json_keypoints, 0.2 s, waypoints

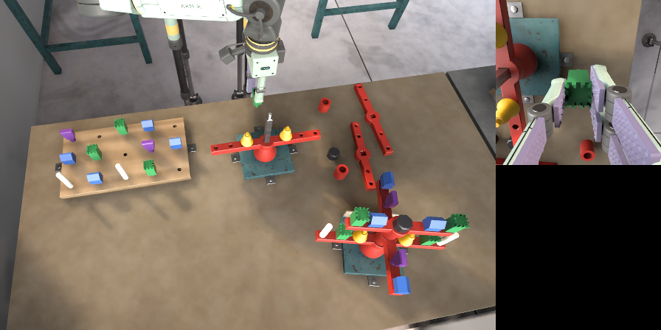R 614 84 143, 0 0 -100, -100 -6 0, 22. Camera 1126 -23 776, -45 8 -89, 13 99 2
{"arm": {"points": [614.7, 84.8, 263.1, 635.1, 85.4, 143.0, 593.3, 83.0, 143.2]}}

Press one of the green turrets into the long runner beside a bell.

{"arm": {"points": [643.6, 140.0, 267.8, 654.1, 140.8, 147.8, 633.3, 139.6, 147.8]}}
